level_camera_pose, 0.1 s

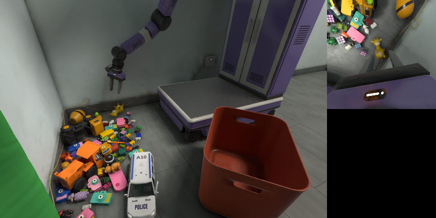R -335 482 1039, -24 97 4, -91 -24 35, 50. Camera 690, 1 52 86, 100 -1 0
R416620510476597504409476535050

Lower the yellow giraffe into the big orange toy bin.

R416626510
